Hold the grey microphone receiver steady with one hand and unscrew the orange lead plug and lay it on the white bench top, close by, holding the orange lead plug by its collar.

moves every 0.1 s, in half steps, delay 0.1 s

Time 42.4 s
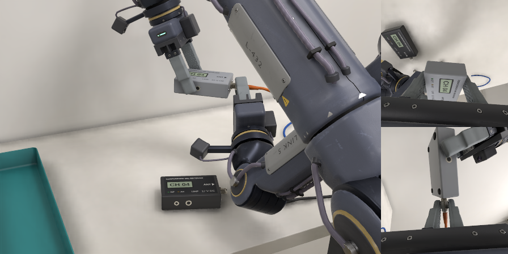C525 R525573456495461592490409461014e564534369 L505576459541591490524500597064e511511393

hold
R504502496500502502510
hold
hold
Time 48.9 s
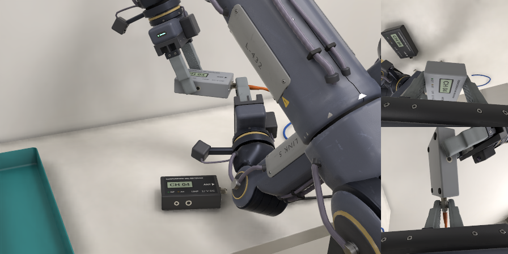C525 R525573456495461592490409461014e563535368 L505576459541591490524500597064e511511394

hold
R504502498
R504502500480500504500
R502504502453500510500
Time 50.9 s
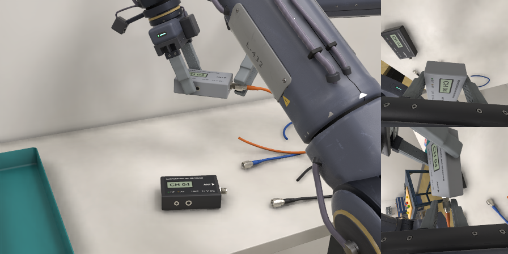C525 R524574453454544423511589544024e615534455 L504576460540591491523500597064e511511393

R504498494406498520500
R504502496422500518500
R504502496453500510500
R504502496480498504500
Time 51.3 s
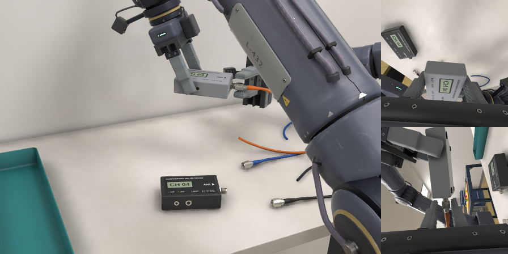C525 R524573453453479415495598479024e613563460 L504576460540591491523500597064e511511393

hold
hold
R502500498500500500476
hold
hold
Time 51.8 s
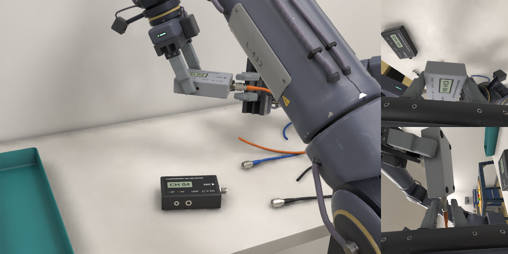C525 R524574453454471416493595470024e613567459 L504576460541591491523500597064e511511393

hold
hold
hold
hold
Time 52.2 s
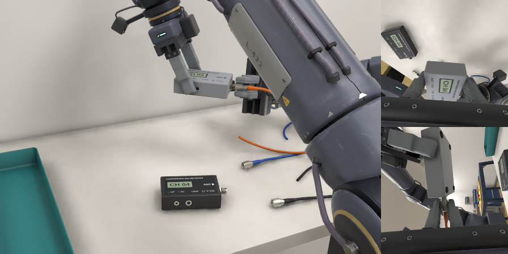C525 R524574453454471416493595470014e613567459 L504576460540591491523500597064e511511393

R500498496520500496500
R498500496547500490500
R498502496578500482500e504400496
R500504496598500478500
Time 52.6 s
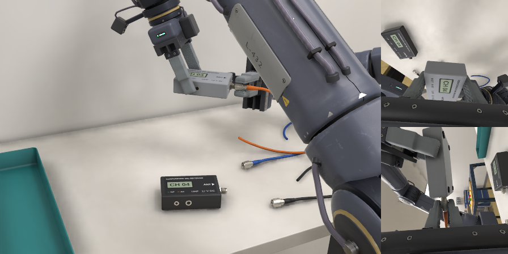C525 R524574453453486413497599486014e613560460 L504576460541591491523500597064e511511393

R502504498612500475500
R502504500617500473500
R502504502617500473500
R502504504613500473500
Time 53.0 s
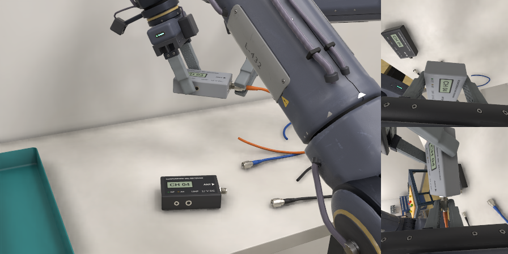C525 R524576453457559431514580559014e616528453 L504576459542590490523500597064e511512394

R504502504615500473500
R504500504615500473500
R506498504617498473500
R504496504613498473500
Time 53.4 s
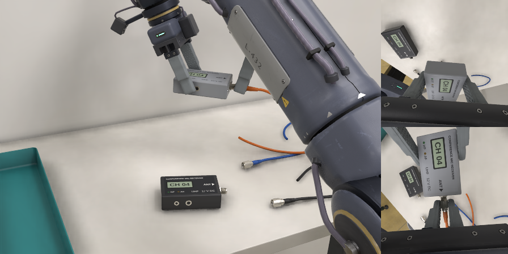C525 R525577455474597501524506597014e612500429 L504576460541591490524500597064e511512394

R504496504615500473500e414480348
R504494504617500473500
R504494504619500472500
R504490502617502473500
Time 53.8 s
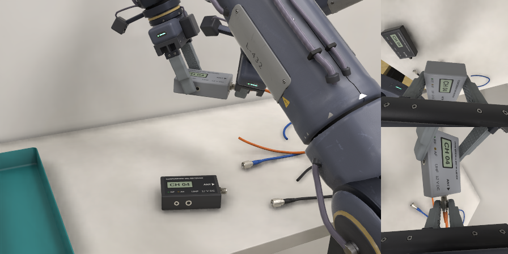C525 R525576456491568572516429569014e595494398 L504576460541591491523500597064e511511394

R504490500612500475500
R502488498608500475500
R502490496594500480500
R502492496574498484500e444624477
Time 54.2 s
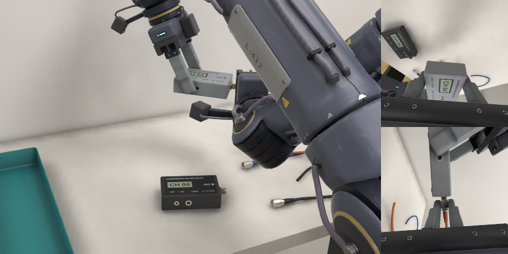C525 R525574456498495600498400495014e571518371 L504576460541591491523499597064e511511394

R504494496545500490500e470572504
R504496496518500495500
R502498496
hold
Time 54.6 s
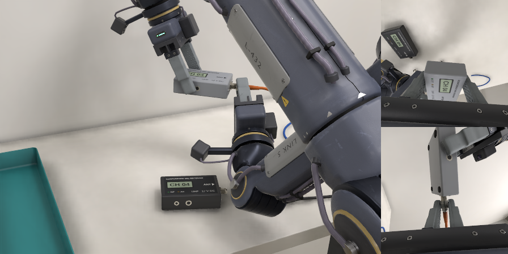C525 R525574456496461592490409460014e563535368 L504576460541590490524500597064e511511394

hold
R506498498
R510498497
R518498495
R525498494
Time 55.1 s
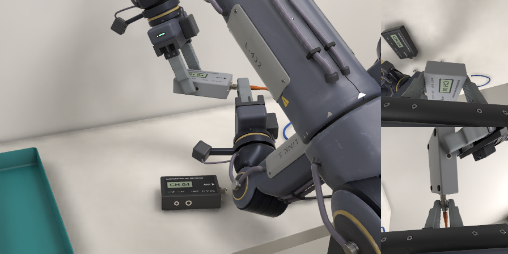C525 R526574456495460592491409460014e563535368 L504576460541591491523500597064e511511394

R524498496492500499500 L500498496500496500500
R522498500480498496500 L495502492500492500500
R517500509464494493500 L489508487500486500500
R514504521451492490500 L485512485500482500500
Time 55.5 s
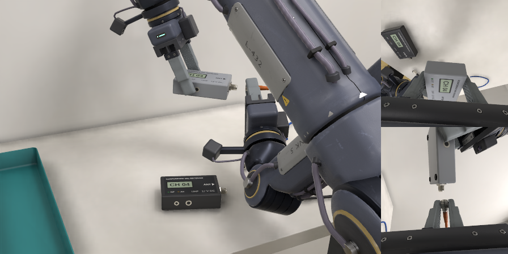C525 R530573455494466594490407466014e566530367 L504577459541591492521500598064e511510393

R505514533443490489500 L485518485500478500500
R495524538437488487500 L483522485500476500500
R489532535435488487500 L485526485500476500500
R487534531435488487500 L487528487500474500500
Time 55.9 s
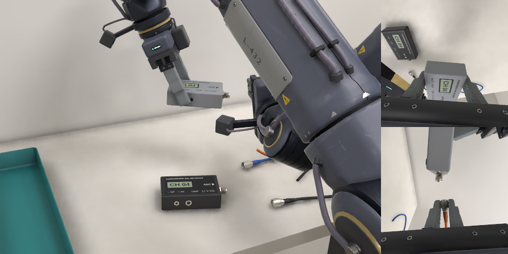C525 R531577461486506599483402503014e576510376 L500581456542591498505500600064e509508389

R486538527433488488500 L489530489500474500500
R484540521433488488500 L491530491500474500500
R487542517433486488500 L493532491500474500500
R487542513435486487500 L495532494500476500500
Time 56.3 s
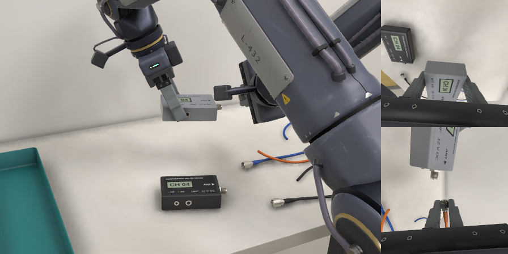C525 R527585467481552583473416547014e588498395 L497588454541591506486500599064e507506385

R489542511435486487500 L494532496500474500500
R491544507435486487500 L494534496500474500500
R494546503433486486500 L496534496500474500500
R494548498433486486500 L496534496502474500500
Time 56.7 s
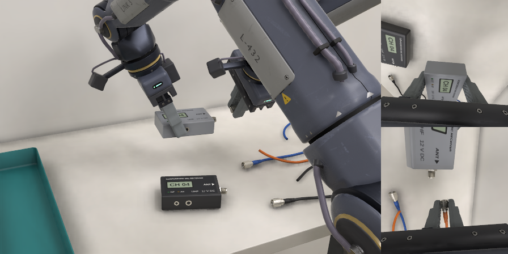C525 R524594470481585549461448576014e599502421 L495595453539591513468500595064e506506384

R497546494433488488500 L496534498502476500500
R499546490437488489500 L498534498500476500500
R500544494456490492500 L500534498500484500500
R500544500480494496500 L500534498
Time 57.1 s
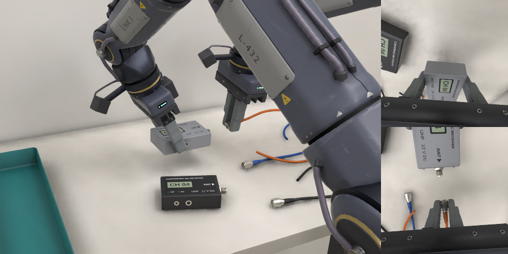C525 R523603469487599502451491587014e600520440 L494603453536591521452500588064e505506384

R500536502 L500530498
R502532500 L502526498500500500500
R502526500 L502520498
R502518500 L502512498
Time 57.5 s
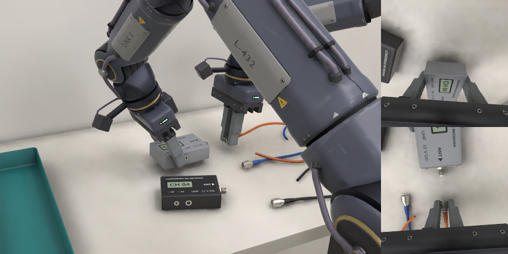C525 R523612470488599493448500586014e598528444 L494611453536591522449499586064e504509386

R502510500 L502508500
R504508498 L502506500
hold
R502502498 L502502498
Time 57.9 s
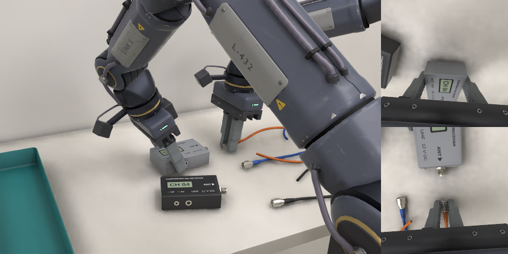C525 R523615470488599493448500586014e597530444 L494613453536591522449500586064e503511386

hold
hold
R502502498500500500514
hold
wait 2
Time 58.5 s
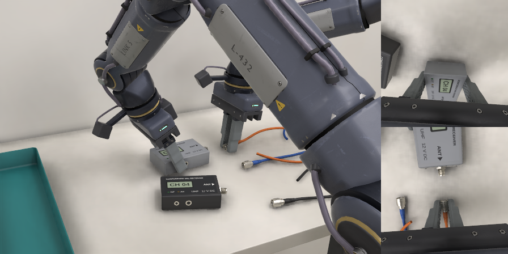C525 R523615470488599494448500586019e597530444 L494613453537590522449500586064e503511386

R504496496
R504480496
R506454497
R512424495
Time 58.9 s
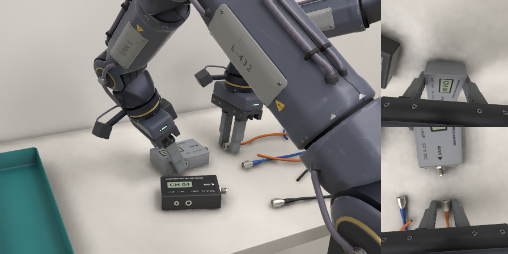C525 R523614470489599493448500586028e597529444 L494613453537590522449500586064e503511386

R523406494
R535402489
R541414487
R537442489
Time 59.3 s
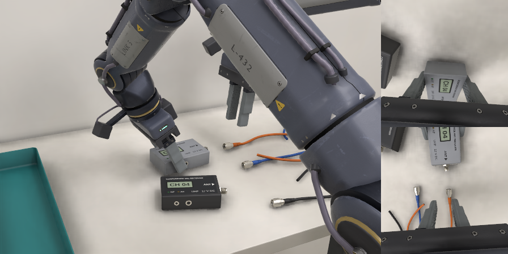C525 R527596468488599494448499586028e604518442 L494613453537590522449500586064e503511386

R527466492
R514484495
hold
hold
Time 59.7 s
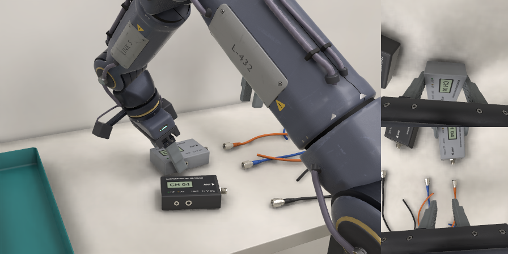C525 R532588467488599494448500586028e609512440 L494613453537590522449500586064e503511386

hold
hold
hold
R502498500
R502498502
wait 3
